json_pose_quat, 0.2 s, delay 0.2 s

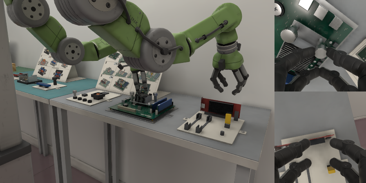R 569 -337 1020, 42 -7 -90, -17 -99 0, 30, tips 18 -23 147, 18 23 147, -18 23 147, -18 -23 147. L 572 47 955, 11 -18 -98, 85 53 0, 13, tips 19 15 146, 18 -14 146, -18 -5 145, -18 4 145. Base. Camera -232 -488 1192, 79 56 -25, 58 -82 1
{"right": {"position": [0.569, -0.337, 1.020], "rotation": [0.018, 0.972, -0.083, 0.217], "gripper": 0.030, "thumb": [0.018, -0.023, 0.147], "index": [0.018, 0.023, 0.147], "middle": [-0.018, 0.023, 0.147], "ring": [-0.018, -0.023, 0.147]}, "left": {"position": [0.572, 0.047, 0.955], "rotation": [0.092, 0.482, 0.870, -0.051], "gripper": 0.013, "thumb": [0.019, 0.015, 0.146], "index": [0.018, -0.014, 0.146], "middle": [-0.018, -0.005, 0.145], "ring": [-0.018, 0.004, 0.145]}, "base": [0.000, 0.000, 0.000]}

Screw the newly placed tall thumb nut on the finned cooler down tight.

{"right": {"thumb": [0.018, -0.023, 0.146], "index": [0.018, 0.024, 0.147], "middle": [-0.018, 0.024, 0.147], "ring": [-0.018, -0.024, 0.147]}, "left": {"position": [0.566, 0.042, 0.956], "rotation": [0.078, 0.655, 0.749, -0.069], "gripper": 0.000, "thumb": [0.019, -0.025, 0.117], "index": [0.018, 0.038, 0.099], "middle": [-0.018, 0.044, 0.096], "ring": [-0.018, -0.045, 0.095]}}
